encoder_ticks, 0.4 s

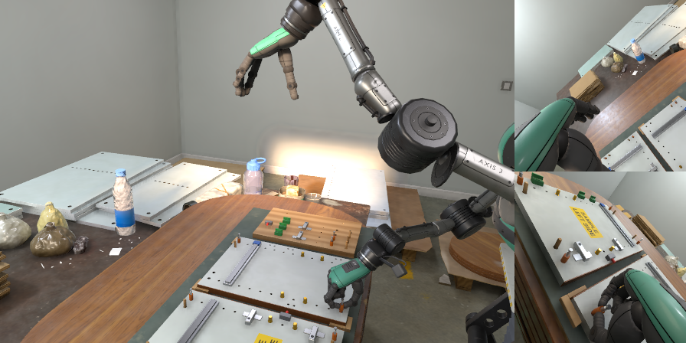R joints 25 18 -59 102 13 -62 29, 407 70 217, 5 4 -100, 81 58 7, 1, tips 18 34 106, 19 56 108, 6 44 65, -10 42 57, -22 41 52. L joints 108 14 -49 50 52 -103 25, 597 142 768, 0 0 -100, -100 0 0, 96, tips 15 12 123, 21 -106 124, 4 -106 125, -13 -107 122, -28 -104 102. Torso joints 408. Base. Camera 247 919 884, 41 -85 -33, -90 -44 2
2338,2258,1375,3208,2192,1344,2373,1,18,34,106,19,56,108,6,44,65,-10,42,57,-22,41,52,3275,2210,1487,2619,2639,880,2329,96,15,12,123,21,-106,124,4,-106,125,-13,-107,122,-28,-104,102,408,0,0,2048

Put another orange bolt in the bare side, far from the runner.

2335,2257,1374,3202,2189,1350,2373,0,18,37,106,20,53,106,6,44,65,-10,41,58,-22,41,52,3275,2210,1487,2619,2639,880,2329,96,15,12,123,21,-106,124,4,-106,125,-13,-107,122,-28,-104,102,408,0,0,2048
